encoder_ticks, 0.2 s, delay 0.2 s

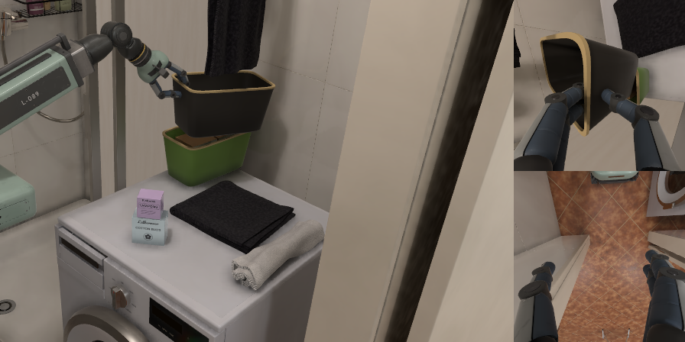R joints 0 103 228 0 -103 -90, 682 -169 232, 0 0 -100, 0 100 0, 126, tips 0 -75 146, 12 74 147, -12 74 147. L joints 84 112 23 11 -65 -13, 149 750 332, 24 70 -67, -22 -64 -74, 3, tips 0 12 144, 12 -9 147, -12 -8 147. Torso joints 673. Camera 1190 -310 895, -51 72 -47, 78 62 10
2048,3218,228,2048,878,1024,126,0,-75,146,12,74,147,-12,74,147,3007,3320,23,2170,1305,1896,3,0,12,144,12,-9,147,-12,-8,147,673

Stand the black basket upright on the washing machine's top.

2048,3217,228,2048,878,1024,126,0,-75,146,12,74,147,-12,74,147,3004,3341,13,2333,1225,1689,0,0,-4,137,12,5,140,-12,6,140,673
